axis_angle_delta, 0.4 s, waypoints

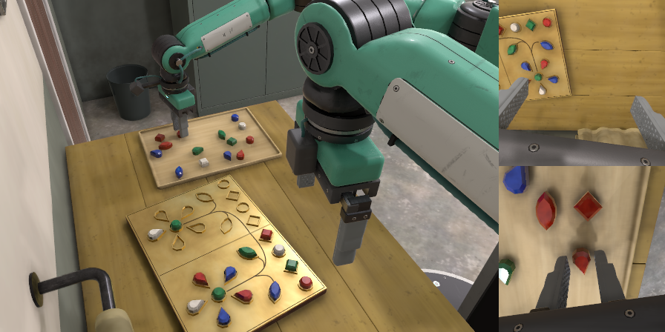R 666 -481 829, 0 0 -100, 36 -93 0, 27. L 537 127 1115, 0 0 -100, 0 100 0, 110. Camera 692 427 1465, -17 -74 -65, -97 22 0

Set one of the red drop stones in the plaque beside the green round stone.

right position: 0.0 0.0 -0.5; rotation: -0.11 -0.99 -0.01 0.4; gripper: 1.9
left position: 0.0 0.0 0.0; rotation: -0.73 -0.68 -0.02 0.1
